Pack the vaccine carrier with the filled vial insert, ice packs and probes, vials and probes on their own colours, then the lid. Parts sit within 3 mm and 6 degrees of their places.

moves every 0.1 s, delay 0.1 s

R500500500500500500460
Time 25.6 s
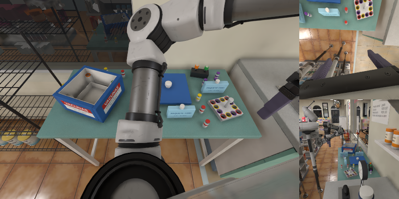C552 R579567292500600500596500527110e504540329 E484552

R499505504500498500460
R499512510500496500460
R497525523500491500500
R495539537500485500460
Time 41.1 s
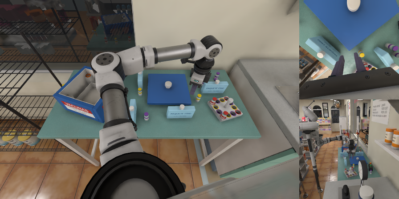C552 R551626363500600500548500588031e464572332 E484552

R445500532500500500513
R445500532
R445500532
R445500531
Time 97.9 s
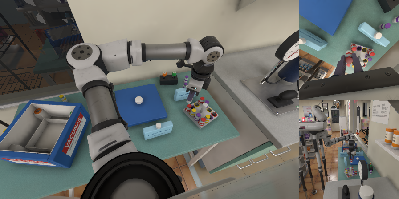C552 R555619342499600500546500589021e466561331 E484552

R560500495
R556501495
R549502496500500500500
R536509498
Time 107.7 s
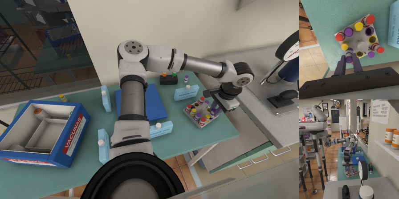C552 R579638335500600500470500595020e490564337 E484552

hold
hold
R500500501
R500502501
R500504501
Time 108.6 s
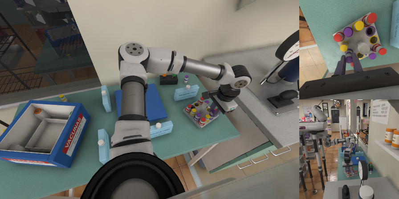C552 R579641335500600500470500595020e490565337 E484552

R500506500
R500505500
R500505500
R500504500
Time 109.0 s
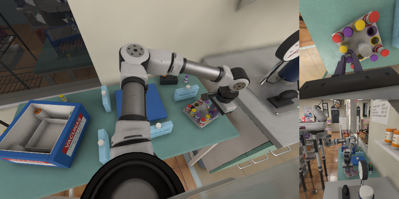C552 R579643335500600500470500595020e491567337 E484552

R500503500500499500511
hold
hold
hold
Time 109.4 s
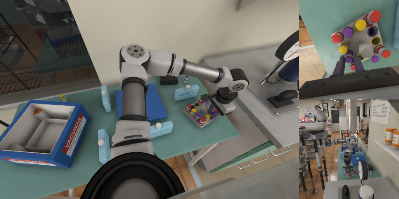C552 R579644335500600500469500595031e491567338 E484552

hold
hold
R500494500
R500485500
R500472500
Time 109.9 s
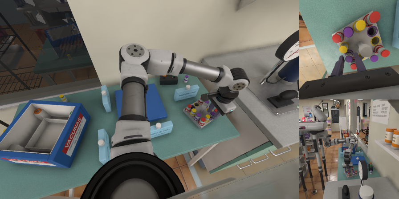C552 R579641335500600500469500595031e490565337 E484552

R500463500
R500468500
R499478502
R498489508
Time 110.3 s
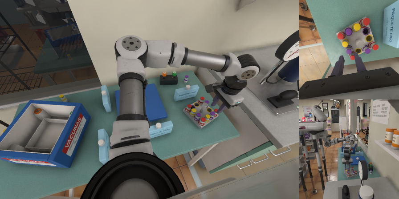C552 R579628336500600500469500595031e489559336 E484552

R495496516
R491499530
R488500542500500500513
R486500552
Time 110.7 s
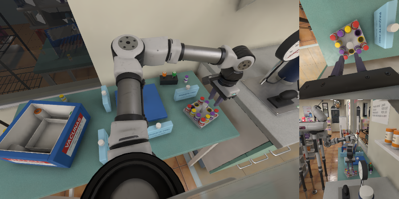C552 R576627348500600500469500595031e487560336 E484552

R484500557
R483501559
R483501560
R483500560
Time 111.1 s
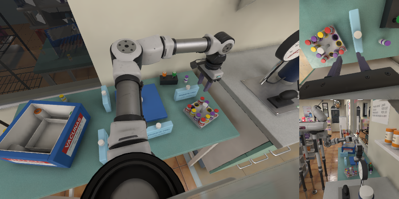C552 R569627373500600499469501595044e487563336 E484552

R483500559
R485501554
R487502548
R491507535
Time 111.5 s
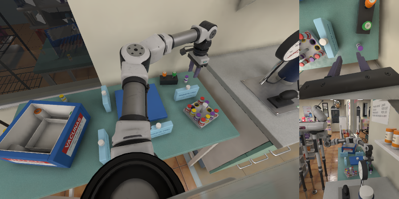C552 R562627397500600499469501595044e494567338 E484552

R495513522
R498518511
R499520504
R500515501
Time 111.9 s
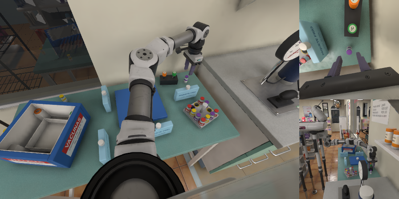C552 R560634403499600500469500595044e498571338 E484552

R501508500
R501503500
hold
hold
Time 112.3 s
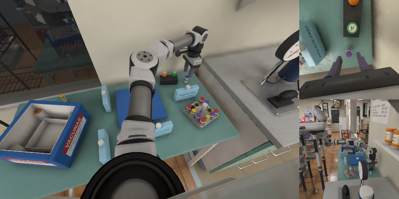C552 R560636403500600500469500595044e498572338 E484552

hold
R500504499
R500509499
R500516500
R500519500
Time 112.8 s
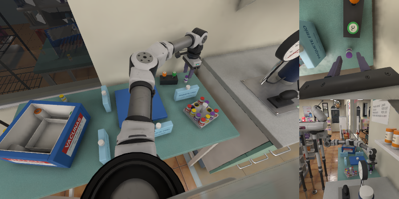C552 R560640403499600500469500595044e498574339 E484552

R500515500
R500509500500500499468
R500505500
hold
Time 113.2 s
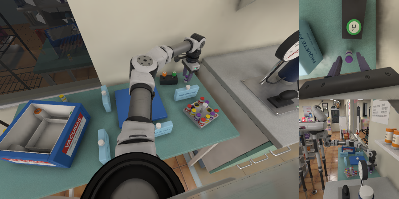C552 R560645403500600500469500595044e497577339 E484552

hold
hold
hold
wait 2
R500494500
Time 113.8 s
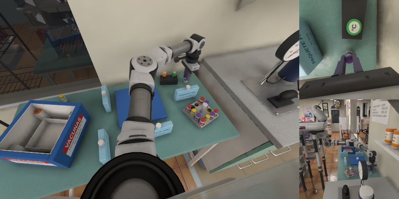C552 R560645403500600500469500595020e497577339 E484552

R500485500
R500472500
R500461500
R500455499
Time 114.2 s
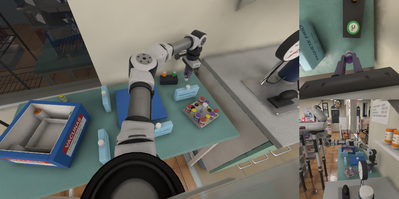C552 R560636403500600500469500595020e497571338 E484552

R500456497
R500464489
R500475479
R499487466
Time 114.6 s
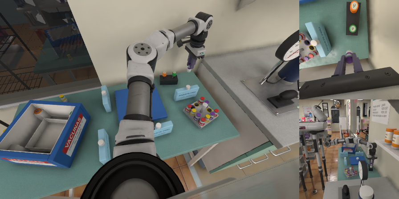C552 R560619400500600500469500595020e493563337 E484552

R499496454
R500499445
R501500441
R500500440
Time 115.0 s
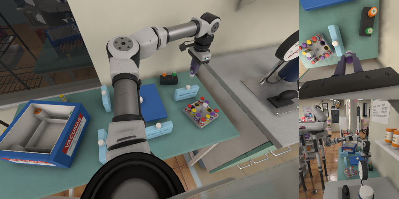C552 R560617379500600501469499595020e479558334 E484552

R500501442499501501500
R500501450
R500504460499500500500
R501514474
